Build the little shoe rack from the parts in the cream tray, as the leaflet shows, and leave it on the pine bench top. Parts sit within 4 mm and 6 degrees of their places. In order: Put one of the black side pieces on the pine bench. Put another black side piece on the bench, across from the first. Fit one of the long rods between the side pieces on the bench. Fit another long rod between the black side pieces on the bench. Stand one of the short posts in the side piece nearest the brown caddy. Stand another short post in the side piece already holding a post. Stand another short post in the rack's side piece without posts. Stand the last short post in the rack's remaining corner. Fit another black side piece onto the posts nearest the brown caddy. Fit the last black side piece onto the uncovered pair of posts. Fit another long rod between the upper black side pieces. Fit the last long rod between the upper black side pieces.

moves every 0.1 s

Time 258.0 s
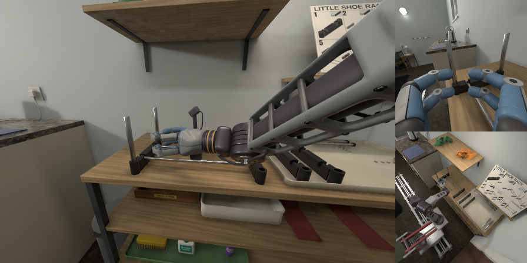C518 R474538341408511538539507592024t518480631i518520631m482520631r482480631e550480240 E507518

R557495500492510493500
R557495500493510493500
R557495499493509493500
R557495499492509493500
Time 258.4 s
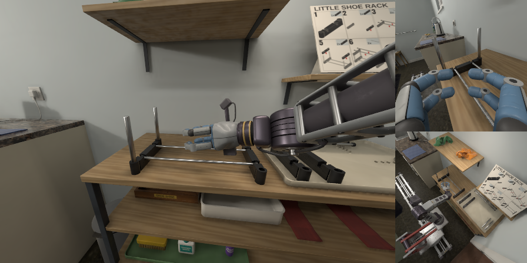C518 R497536341415523548551512585024t518480631i518520631m482520631r482480631e551481227 E507518

R557495499492509493500
R557495500492510493500
R557495500492510493500
R557495500492510493500
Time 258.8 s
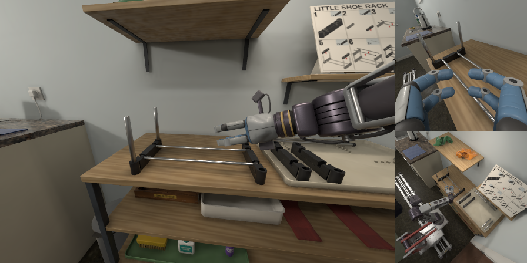C518 R520535341425537555563515576024t518480631i518520631m482520631r482480631e547482220 E507518

R557495500492509493500
R557496500492509493500
R557496500492509493500
R557497500492509493500
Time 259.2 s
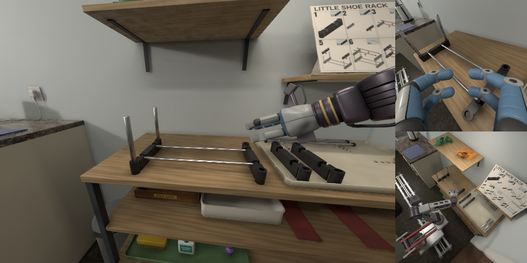C518 R543534341436549559574517566024t518480631i518520631m482520631r482480631e543482222 E507518

R557499501492509493500
R557501501492509493500
R556504500492509493500
R556505500493510493500
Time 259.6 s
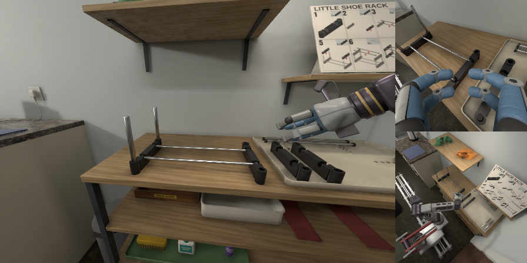C518 R566534341449561560583516554024t518480631i518520631m482520631r482480631e544481228 E507518

R556507500493510493500
R556508500492509493500
R556509501492509493500
R556509501492509493500
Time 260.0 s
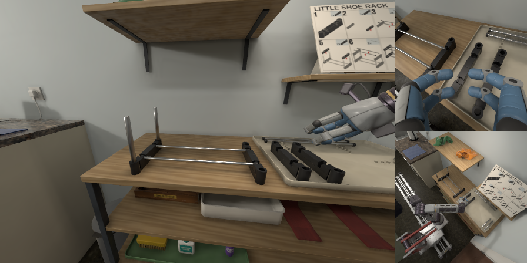C518 R589537341463571559590513541024t518480631i518520631m482520631r482480631e550480236 E507518

R555508500492509492500
R555509500492509492500
R555509500492510493500
R556509500492510493500
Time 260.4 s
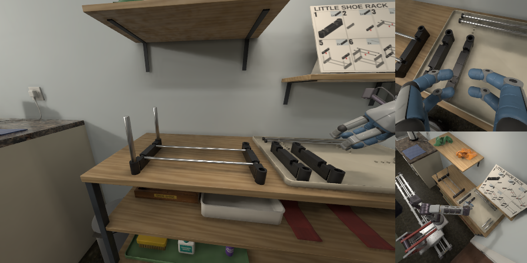C518 R611541342478581555596507528024t518480631i518520631m482520631r482480631e558481244 E507518

R556509500493509493500
R555509501493509493500
R555509501492509493500
R555508501492510492500
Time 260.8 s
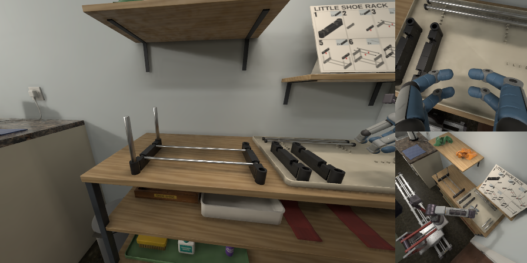C518 R634545342492587548599501516024t518480631i518520631m482520631r482480631e568483252 E507518

R555509500492510492500
R555509500493509493500
R556510500492509493500
R555510501492509493500
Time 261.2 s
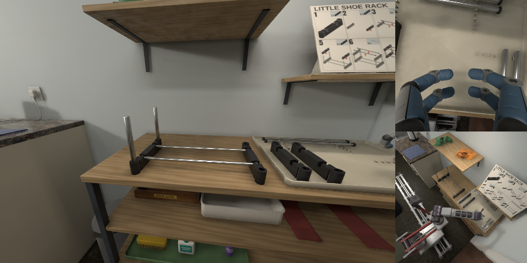C518 R657548342506592538600492503024t518480631i518520631m482520631r482480631e580487260 E507518

R555509501492510492500
R554510501492509493500
R549512502491508494500
R541516505489508495500
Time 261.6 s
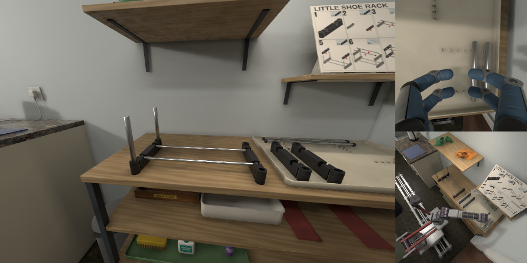C518 R679552342518595526598483493024t518480631i518520631m482520631r482480631e593495269 E507518

R527517507488506497500
R515517508488504499500
R507514507490503500500
R503512507492502500500
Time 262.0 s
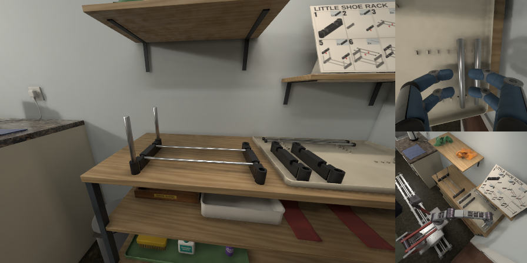C518 R687559345522597509597480489024t518480631i518520631m482520631r482480631e602503279 E507518

R501507504495501500500
R500503502
hold
hold
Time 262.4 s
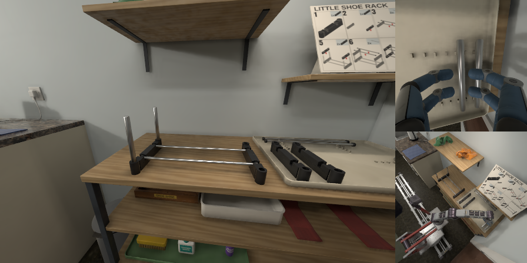C518 R687561346522598505597479489024t518480631i518520631m482520631r482480631e603506282 E507518

R501503500498500501500t500502500i500498500m500498500r500502500
R502507501496501502500t500503499i500497499m500496499r500504499
R503512502495501502500t500501500i500499500m500499500r500501500
R503513502496500502500
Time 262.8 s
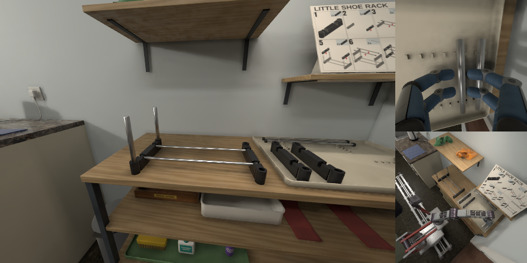C518 R688564346520598500597480489020t518482630i518518630m482518630r482482630e605508284 E507518

R503513501497500501500
R502511500
R501507499
hold
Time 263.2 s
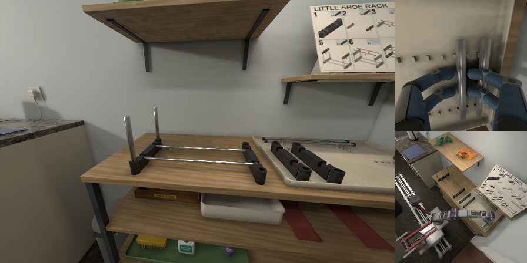C518 R689567346519598498598481489021t518481630i518519631m482518631r482482631e606510286 E507518

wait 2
Rt500503500i500497500m500497500r500504500
Rt500504500i500495500m500495500r500505500
Rt500504500r500505500
Rt500504500i500495500m500495500r500504500
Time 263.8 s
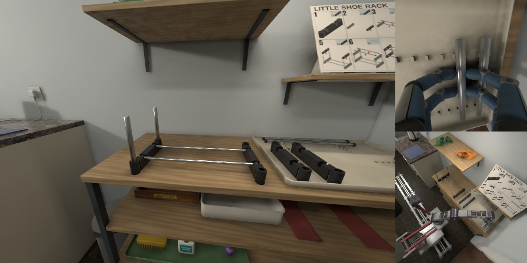C518 R689567346519598498598481489015t518484631i518516631m482516631r482485631e607510285 E507518

Rt500503500i500501500m500501500r500503500
Rt500499500i500498499m500498499r500502499
Rt500502498i500493496m500493496r500506496
Rt500504496i500488494m500488494r500510494
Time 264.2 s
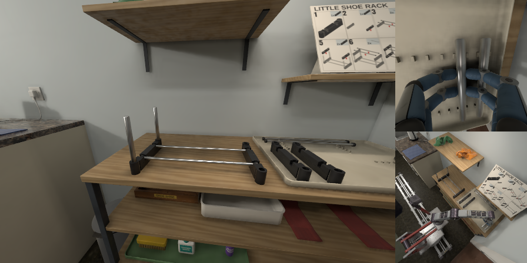C518 R689567346519598498598481489013t518486630i518515631m482515631r482487631e607510285 E507518

R500495500502499501500t500506496i500488494m500488494r500511494
R500487500504497502500t500505497
R496478500507496503500i500490495r500511494
R489473503509494505500
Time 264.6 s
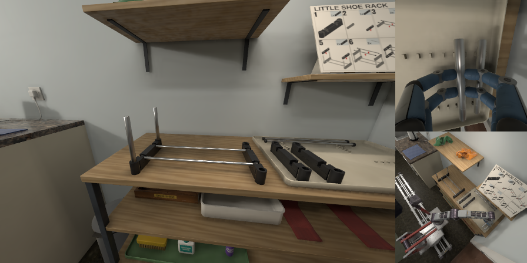C518 R688563346517599503598484492010t518487630i518513630m482513630r482487630e607509284 E507518

R477471506512492507500
R464474509514491508500
R455475511515491508500
R451476513515490508500
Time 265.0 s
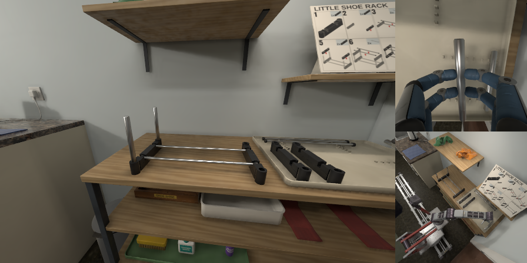C518 R675552350505597522600494501010t518487630i518513630m482513630r482487630e600501277 E507518

R451476513515490509500
R451477513515490509500
R452477512515490509500
R451477513515490508500
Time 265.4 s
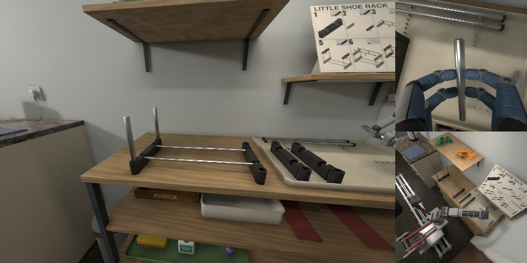C518 R655543355490591541599504515010t518487630i518513630m482513630r482487630e590493269 E507518

R451477513515490508500
R451477513514490509500
R452478513514490509500
R451480514515490509500
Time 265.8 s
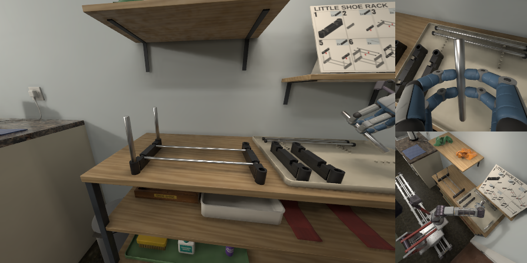C518 R635534360474579555595511530010t518487630i518513630m482513630r482487630e581488264 E507518

R450482513516490509500
R449485513515490509500
R448488513515490509500
R448491514515490509500
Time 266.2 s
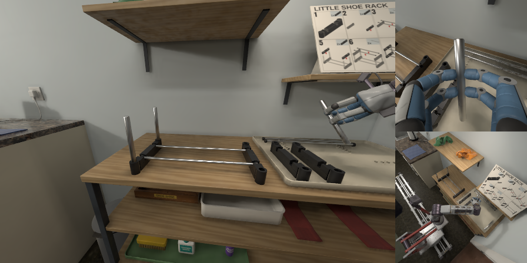C518 R614527366457562566588514545010t518487630i518513630m482513630r482487630e574485260 E507518

R448494513515490509500
R448497513515490508500
R446500513515490508500
R446502514515490509500
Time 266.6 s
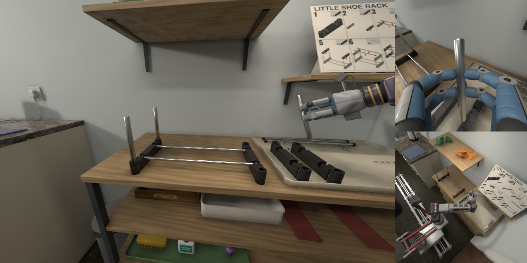C518 R595525370443544569581513558010t518487630i518513630m482513630r482487630e568484258 E507518

R446504513515490509500
R446505513515490509500
R447505513515490508500
R451505513514491507500
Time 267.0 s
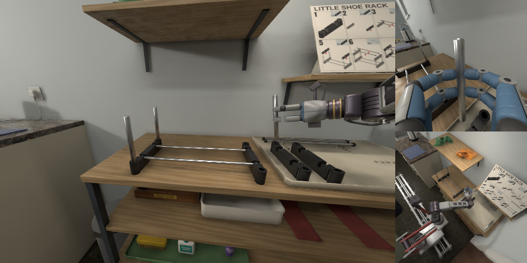C518 R570526376428520567569508572010t518487630i518513630m482513630r482487630e566484260 E507518

R457506512512492507500
R464508512510493506500
R471509513508494505500
R477509513506495503500
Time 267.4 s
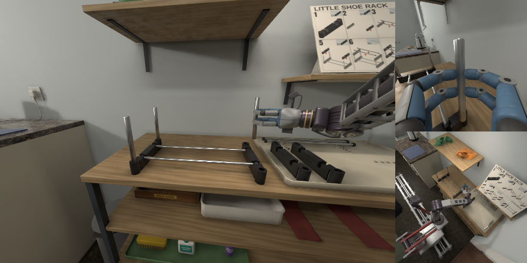C518 R554528381421504561561502579010t518487630i518513630m482513630r482487630e566486267 E507518

R485507510504497502500
R493503506
R499500501501500501500
R500500500
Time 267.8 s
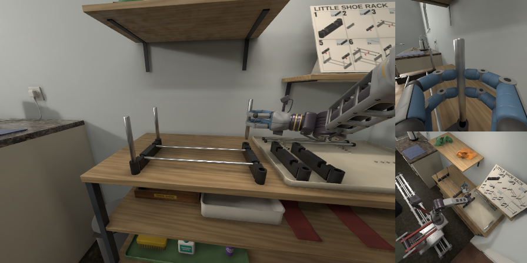C518 R550529383419500559559500581010t518487630i518513630m482513630r482487630e566487271 E507518

hold
hold
R500502500
R500505500499500500500
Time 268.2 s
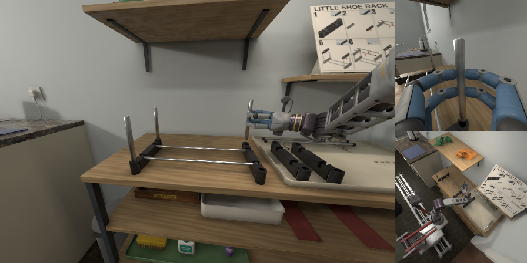C518 R550530383419500559559500581010t518487630i518513630m482513630r482487630e566487271 E507518

R500506500
R500506500499500500500
R500506500
R500506500
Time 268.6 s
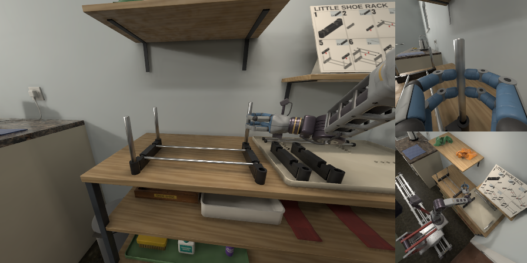C518 R550532383419500559559501581010t518487630i518513630m482513630r482487630e567487272 E507518

R500506500
R500506500
R500506500
R500506500
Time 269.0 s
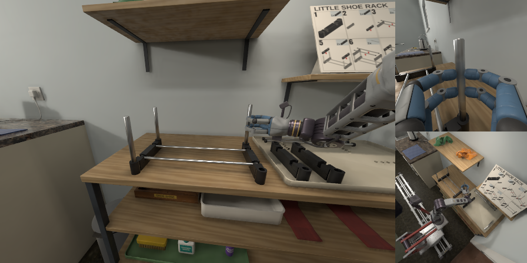C518 R550535383419500559559501581010t518487630i518513630m482513630r482487630e567488273 E507518

R500506500
R500506500
R500506500
R500506500
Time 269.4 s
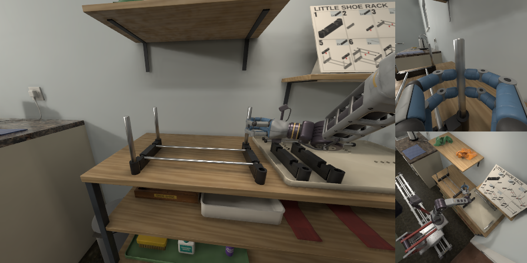C518 R550537383419500559559501581010t518487630i518513630m482513630r482487630e568488274 E507518

R500506500
R500506500
R500506500
R500506500
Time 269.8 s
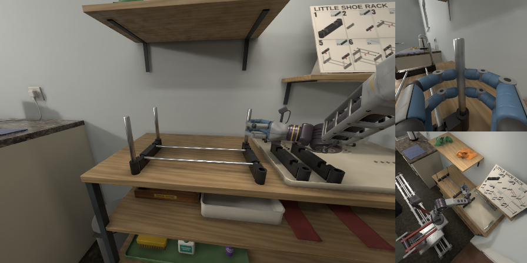C518 R550539383419500559559501581010t518487630i518513630m482513630r482487630e568489275 E507518

R500500500
hold
hold
hold
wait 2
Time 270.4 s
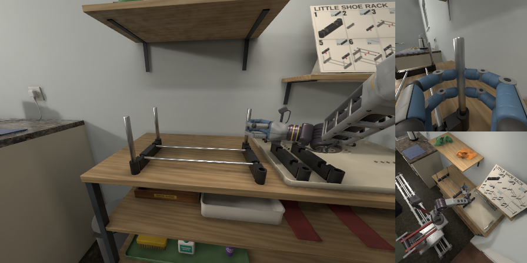C518 R550539383419500559559501581010t518487630i518513630m482513630r482487630e568489275 E507518

Rt500502499i500495498m500495498r500506497
R500500500t500499500i500499500m500499500r500501500
Ri500501500m500501500r500499500
hold
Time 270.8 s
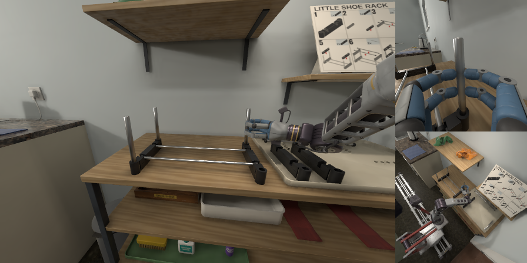C518 R550539383419500559559501581012t518485630i518513630m482514631r482486631e568489275 E507518

Rt500499500i500502500m500501500r500499500
Rt500498500m500501500r500499500
Rt500495500i500505500m500505500r500495500
R501500499i500506500m500505500r500494500
R507500495
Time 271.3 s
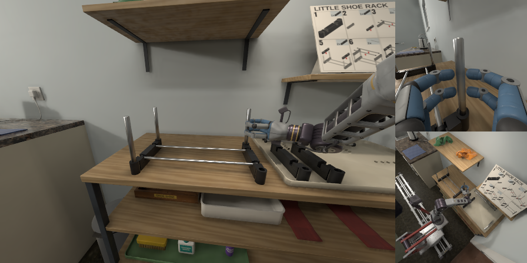C518 R550539383419500559559501581020t518481630i518517630m482518631r482482631e568489274 E507518

R516499489499500500500t500498501
R527498484497502499500m500501500
R536497482495505497500m500501500
R544495482492508494500
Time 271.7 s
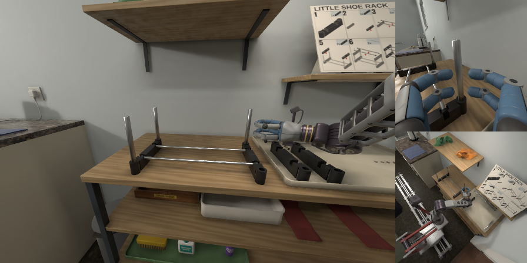C518 R560539378421504561562503579025t518479631i518520630m482520631r482480631e570487270 E507518

R549493484489510492500
R552492485488511491500
R553493485487512491500
R552493484487512491500
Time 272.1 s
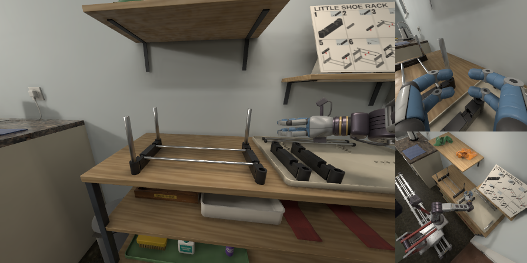C518 R581536372432523570573507568025t518479631i518520630m482520631r482480631e570485261 E507518

R552493484487512491500
R552493485487512490500
R552493485487512490500
R552495485487512491500
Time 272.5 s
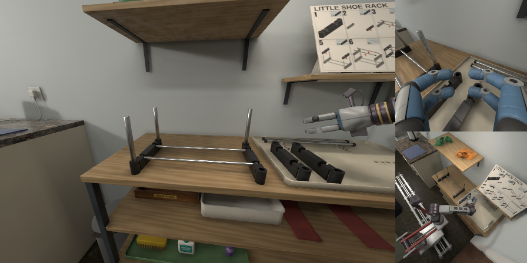C518 R602534366449544574584508554025t518479631i518520630m482520631r482480631e570484256 E507518

R552497485487512491500
R551501485487512491500
R550503486488512490500
R550507486488512490500
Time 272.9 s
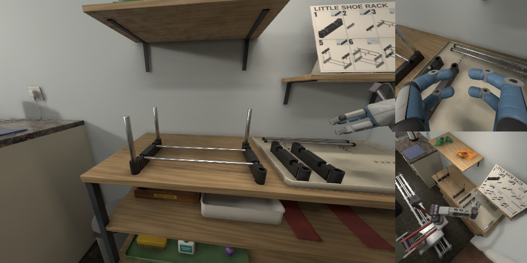C518 R623535360468562572592504538025t518479631i518520630m482520631r482480631e573484256 E507518

R550509486487512490500
R550512486487513491500
R550513487487513491500
R550514486487512491500
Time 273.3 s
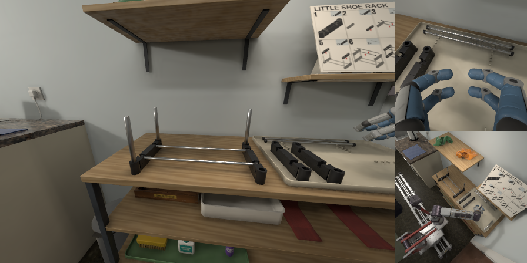C518 R644539355488576564598498521025t518479631i518520630m482520631r482480631e578486258 E507518

R550514486487512490500
R549514486487512490500
R549513487487512490500
R550514487487512491500
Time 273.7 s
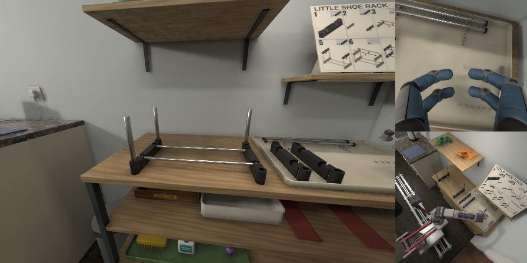C518 R665545349508587549599487507025t518479631i518520630m482520631r482480631e585489262 E507518

R550514488487512491500
R549515488487512491500
R547515489487511491500
R540516493487510493500
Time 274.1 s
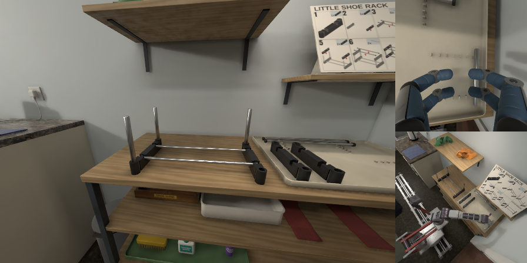C518 R685551344525592531597475494025t518479631i518520630m482520631r482480631e594495269 E507518

R531517497487509495500
R520517502487507497500
R513516505488505499500
R507514507490503500500
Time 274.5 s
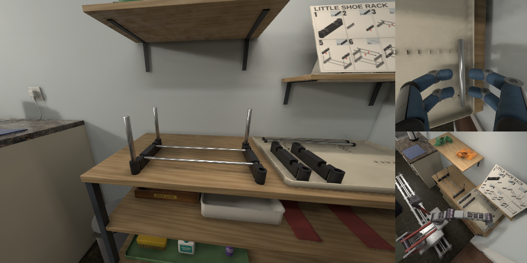C518 R695557343532594512595470489025t518479631i518520630m482520631r482480631e602503278 E507518

R505512506492502500500
R502506504495502500500
R501503501
hold
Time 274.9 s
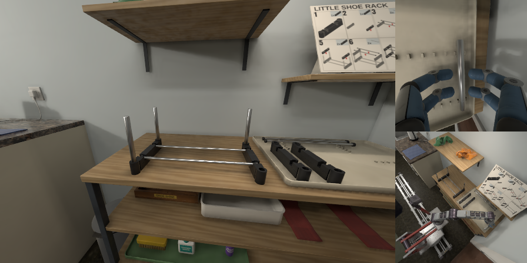C518 R697560345532595503594469489025t518479631i518520630m482520631r482480631e605508282 E507518

hold
hold
R501503501498500501500t500501500
R502507501496500501500t500503499i500496499m500496499r500504499
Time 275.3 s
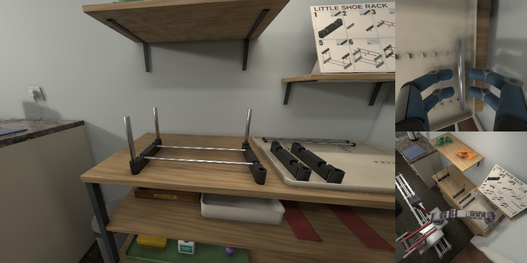C518 R697561345531595502595469489024t518480631i518520630m482520631r482480631e606508283 E507518

R503512502495501501500t500502500i500499500m500498500r500501500
R504512501496501501500t500501499i500498499m500498499r500502499
R504513501t500504498i500495498m500494497r500506497
R503511500t500499500i500500501m500499500r500501500
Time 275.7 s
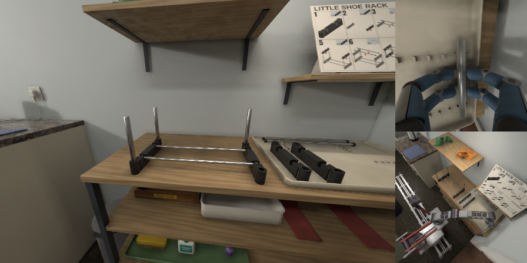C518 R698566345530595497595470490017t518483629i518516629m482516629r482484629e608512286 E507518

R501506500t500502499i500496499m500496499r500504499
R501503500t500499502i500502502m500502502r500498502
Ri500501501
Rm500503501
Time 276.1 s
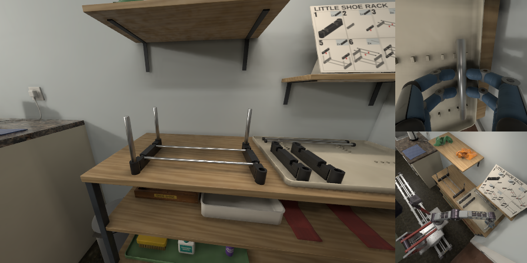C518 R699567345530595498595470490018t518483631i518517631m482517630r482484630e609512286 E507518

hold
Rt500504500i500497500m500496500r500503500
Rt500506500i500495500r500504500
Rm500495500r500505500
Rt500500499i500498499m500499499r500501499
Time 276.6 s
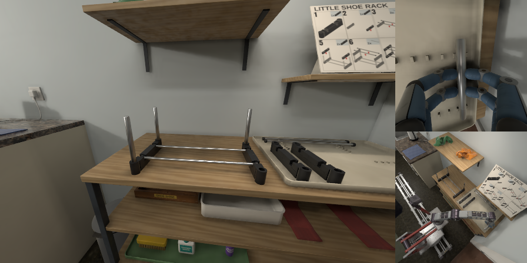C518 R699567345530595497595470490011t518487631i518514631m482514631r482487630e609512286 E507518

Rt500501498i500496497m500496497r500503498
hold
R500497500501499500500t500503499i500495498m500495498r500504499
R500489500503498502500i500494497m500494498
